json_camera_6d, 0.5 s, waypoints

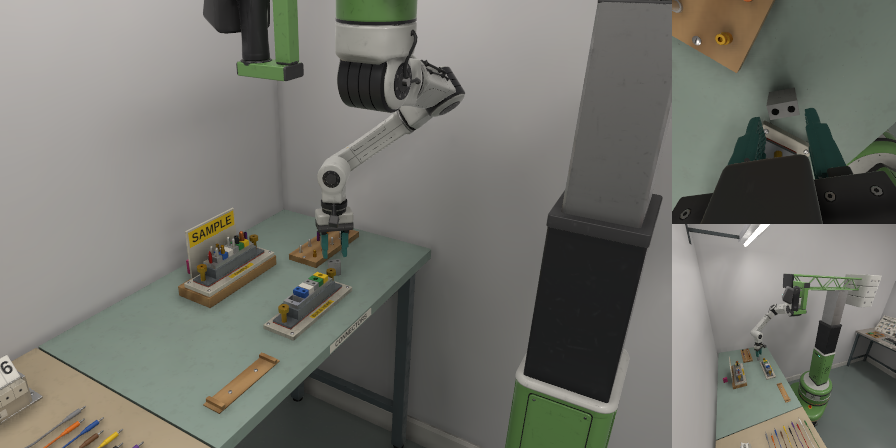R -4 76 1575, 1 91 42, 98 -8 16, 42. Base. Camera 1614, -1 -90 -43
{"arm": {"position": [-0.004, 0.076, 1.575], "rotation": [-0.180, -0.416, 0.892, 0.984, -0.083, 0.160], "gripper": 0.042}, "base": [0.000, 0.000, 0.000]}

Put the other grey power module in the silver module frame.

{"arm": {"position": [-0.004, 0.104, 1.588], "rotation": [-0.187, -0.414, 0.891, 0.982, -0.086, 0.166], "gripper": 0.042}, "base": [0.000, 0.000, 0.000]}
